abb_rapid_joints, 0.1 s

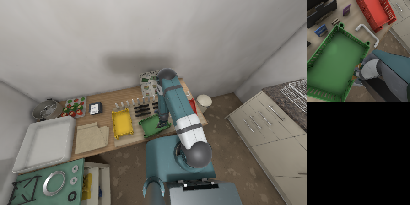R joints -14 70 122 -9 96, 348 105 117, -12 59 -80, 9 -80 -60, 0, tips 21 53 117, 21 42 64, 5 41 112. Torso joints 962. Base. Head -4 58. Camera 9 168 1080, 53 -3 -84, -6 -100 0
MoveAbsJ [-14.1,69.9,121.8,-9.5,96.1], vmax, fine, tool0;
g_MoveTo 0.0;
Set_thumb [21.3,52.9,116.6];
Set_index [20.7,42.1,63.8];
Set_middle [4.8,41.1,112.4];
Set_torso [962.5];
Set_base [0.0,0.0,0.0];
Set_head [-3.6,57.6];

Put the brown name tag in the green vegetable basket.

MoveAbsJ [-14.4,72.0,117.5,-7.2,96.2], vmax, fine, tool0;
Set_thumb [14.8,55.4,115.2];
Set_index [20.7,41.1,64.1];
Set_middle [4.9,41.3,113.0];
Set_base [0.1,0.0,0.0];
